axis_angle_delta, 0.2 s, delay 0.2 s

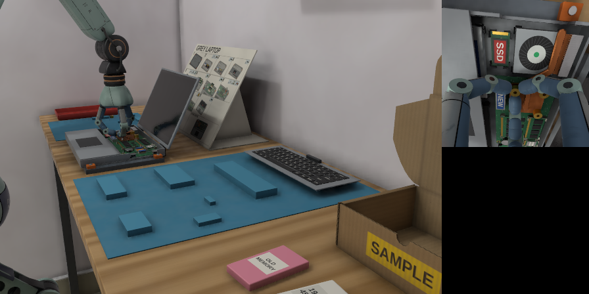R 358 59 23, -1 0 -100, 90 -43 -1, 13, tips 0 -14 132, 12 7 132, -14 7 132. Base. Camera 99 -1183 345, 41 87 -28, 90 -43 -2

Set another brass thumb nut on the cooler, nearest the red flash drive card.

position: 0.0 0.0 0.6; gripper: 1.7; thumb: 0.0 -0.1 0.0; index: 0.2 0.1 0.0; middle: -0.2 0.1 0.0
base: 0.0 0.0 0.0
